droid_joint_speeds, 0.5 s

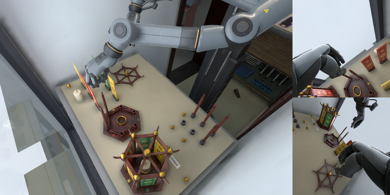R joints -20 35 -4 132 40 -67 -10, 421 -270 266, -1 1 -100, 87 50 0, 30, tips 17 24 124, 26 70 124, 6 69 124, -13 40 67. L joints 58 2 -56 51 16 -59 60, 706 -88 289, 5 -3 -100, -100 6 -5, 14, tips 17 -32 123, 25 -62 125, 6 -62 124, -13 -40 66. Torso joints 900. Base. Camera 827 353 748, -39 -47 -79, -80 60 4

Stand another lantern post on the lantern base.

[0.00, 0.00, 0.00, 0.00, 0.00, 0.00, 0.00, 0.69, 0.000, 0.000, 0.000, 0.000, 0.000, 0.000, 0.000, 0.000, 0.000, 0.000, 0.000, 0.000, -0.39, 0.06, 0.14, 0.38, -0.19, 0.07, -0.18, 0.86, 0.000, 0.000, 0.000, 0.000, 0.000, 0.000, 0.000, 0.000, 0.000, 0.000, 0.000, 0.000, -0.001, 0.000, 0.000, 0.000]
